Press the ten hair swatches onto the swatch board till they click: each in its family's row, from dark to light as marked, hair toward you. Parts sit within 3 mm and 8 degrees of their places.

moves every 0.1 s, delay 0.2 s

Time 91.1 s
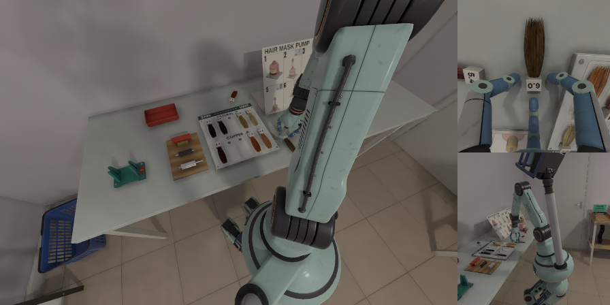C559 R566645362500600500401500510051t500466647i529517647m471516646e542517310

Rt500513500i489493500m511493500
R500499500t500504499i495497498m505497498
R500498500t500510495i486491492m512493493
R500493500t500517490i478485485m519489487
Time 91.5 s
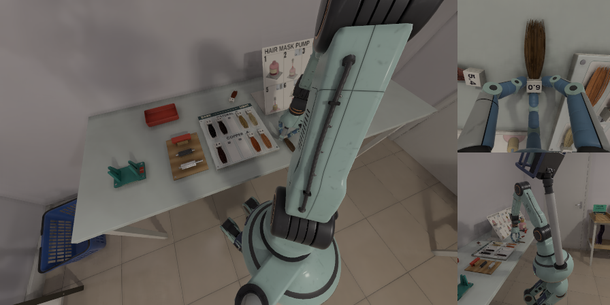C559 R566646362500600500401500511027t500479648i519512648m482510647e542518311

R500485500t500521489i476483483m521488486
R500470500t500517490i480484486m516492490
R496458502501500499500t500513493i485486490m510495494
R478462508506500499500t500514493i484485489m511495494
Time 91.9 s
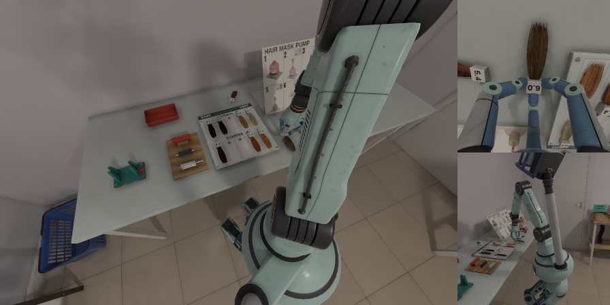C559 R566641362500600500401500511021t500480646i516512646m487507643e542516308

R459472517512501499500t500517492i481484487m514493492
R447486522514501499500t500519490i479482485m516492490
R440495524513501501500t500520490i478481484m517491490
R439500525509501504500
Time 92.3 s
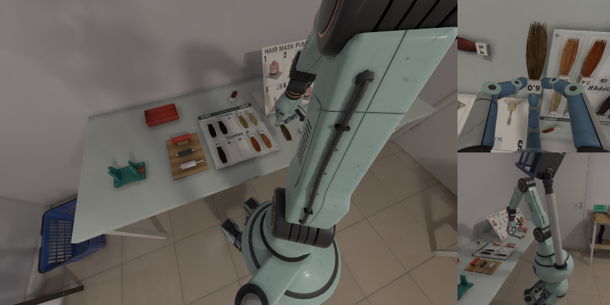C559 R554626368502599512401500512021t500480646i517512646m487507643e536511295

R438501527503501505500
R438501528495501503500
R439501528489501501500
R442503527485502499500
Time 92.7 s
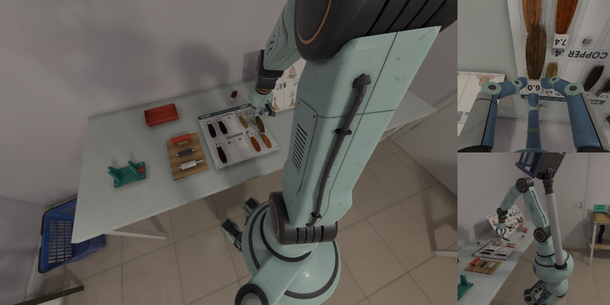C559 R527625379499598520401496514021t500480646i517511646m487507643e530511295

R449507524483502498500i478480483m516492491
R464519517487501498500
R480531510492500499500
R492529504t500518491i481481486m512494494
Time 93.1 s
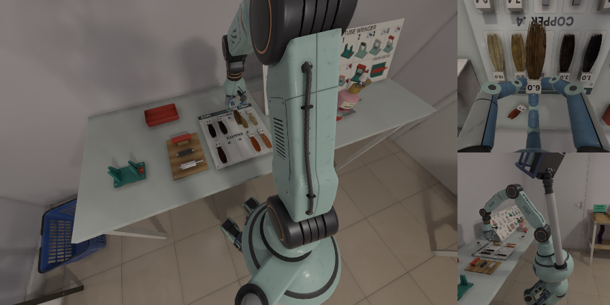C559 R503627388502600498401502517021t500480646i517511646m488507643e522521313

R498519501t500516492i484482488m510496495
R500510499t500514493i486483489m508497496
hold
Rm507496497
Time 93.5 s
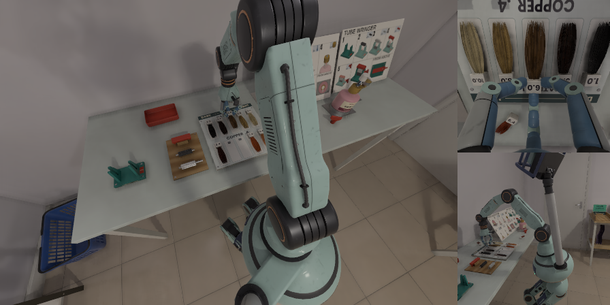C559 R500638390503600493401504517021t500480646i518511646m488507643e518530323

hold
hold
R500501499498500500500
R499502498497501500500
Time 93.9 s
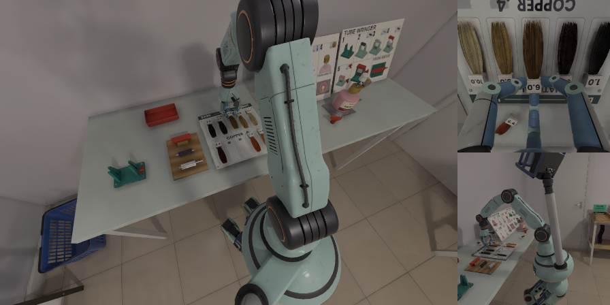C559 R500638390502600494401503517022t500479646i519510646m488508644e518530323

R499503499
R499503500t500515493i484484489m506495497
R500504500
R500506500
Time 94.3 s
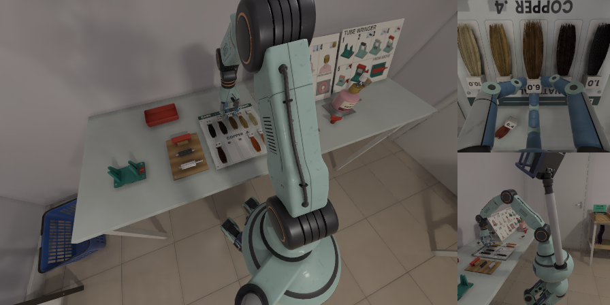C559 R500639389502600491402504517022t500479646i519510646m488508644e518531324

R500506500
R500506500
R500508500
R500510500t501516492m505496497
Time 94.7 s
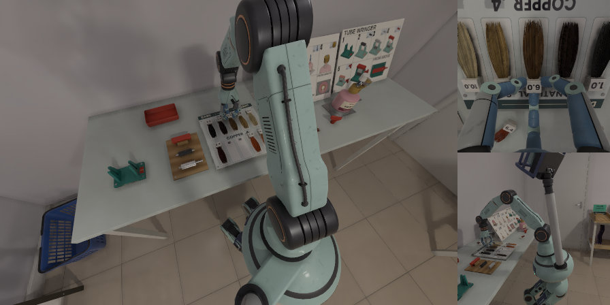C559 R500641389502600491402504517022t500479646i519510646m488507644e518532325

R500511500t501517492i482483488m506495497
R500513500t501519491i480482486m508494496
Ri475487486m516491490
R500509500t500520490i474486485m517490489
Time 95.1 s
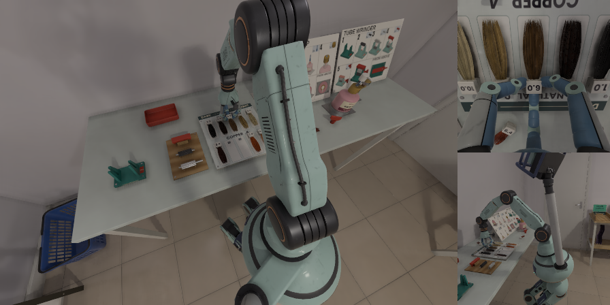C559 R499643390502600491402504517021t500480645i519510645m488507643e517532326

R500503500
R500496499
R500496499
R500497500
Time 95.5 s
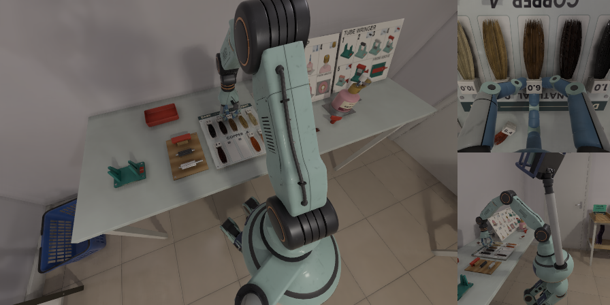C559 R500643389502600491402504517020t500480645i518511645m489507642e517532326

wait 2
R500497500t500510496i487492494m509494495
R500495500t500500499i499500500m501500500
R500490500t500498500i502501500m498501500
R500484500500501500500t500496500i503502500m497502500
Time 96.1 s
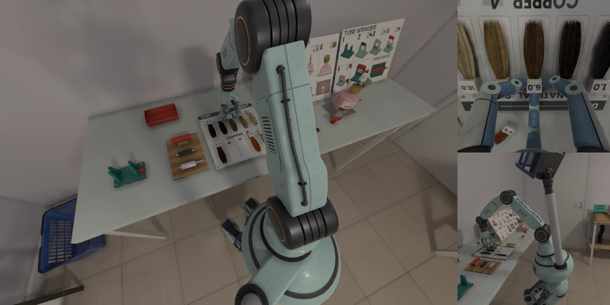C559 R500642389502600491402504517021t500479646i518512646m488507643e518532325

R501479501502508500500t500489500i510504499m488507501
R501478505504517500500t500490501i510505500m486508502
R501485508507528501500t500492500i508503500m487507502
R502493511509538502500t500497501m492504502
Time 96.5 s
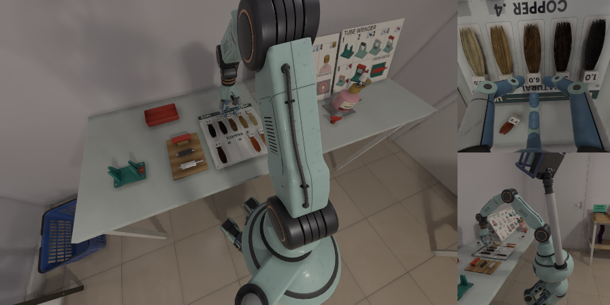C559 R500635390501600493403503526036t500472646i523515646m482511644e518529323

R502497512510543504500
R502499513509544505500
R502500513508545506500t500499500m499500500
R502500513507544507500m499500500
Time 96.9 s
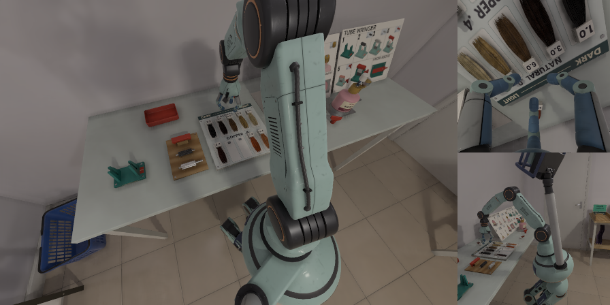C559 R500632395497600507433493574050t500467647i529517646m472517646e520526319

R502500513505544508500
R502500513503544509500
R502500513502545509500
R501500513501544509500
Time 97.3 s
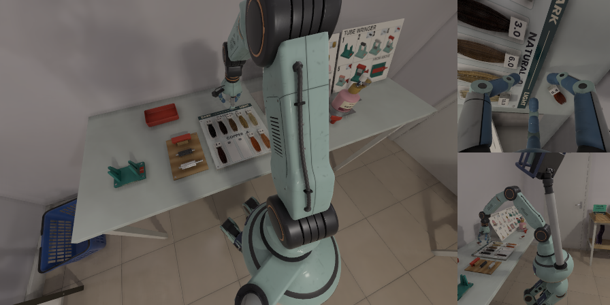C559 R501632401494598518495482598051t500466647i529517646m471517646e521525318

R501500514500544510500
R502500514499544510500
R502501514497544509500
R501500514496544508500
